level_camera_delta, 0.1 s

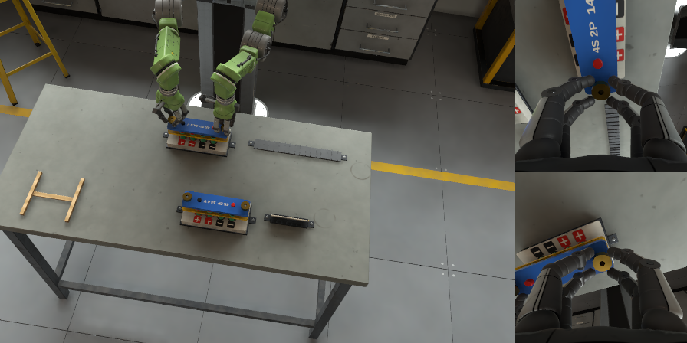R -212 1438 1122, 0 100 0, -89 0 45, 18, tips 18 -17 147, 18 17 146, -18 17 147, -18 -17 147. L -24 1438 1096, 0 100 0, 27 0 96, 19, tips 19 17 146, 18 -17 146, -18 -17 146, -18 17 146. Base. Camera 1548, 5 84 53, 100 -6 0

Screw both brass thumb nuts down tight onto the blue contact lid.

R500502500500445500501t500501500i500500500m500500500r500499500 L500502500500445500501t500500500i500500500m500500500r500500500
